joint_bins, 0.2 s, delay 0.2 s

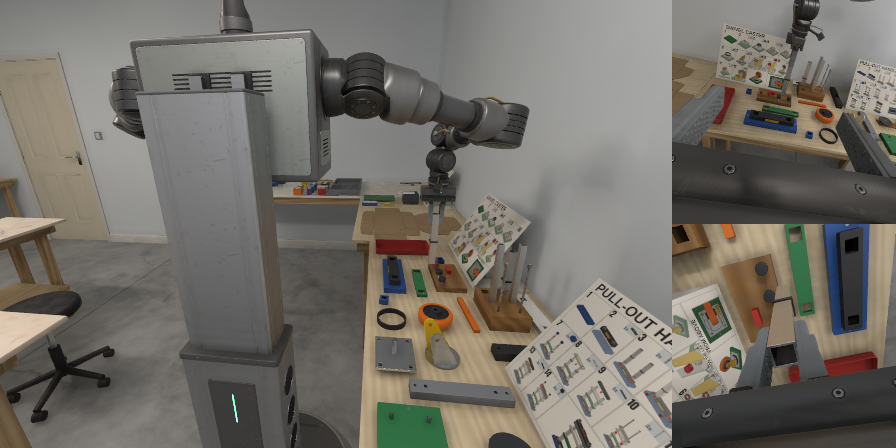R joints 53 68 -64 99 -84 -14 117, 417 -501 1014, 0 0 -100, -1 100 0, 22. L joints 82 47 -119 111 12 25 -113, 469 72 1188, 0 -99 -16, -100 0 0, 110. Torso joints 933. Base. Camera -625 -291 1353, 94 13 -33, 13 -99 -2

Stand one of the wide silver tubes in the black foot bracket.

152 106 98 118 135 132 143 0 128 128 128 128 128 128 128 255 129 128 128 128
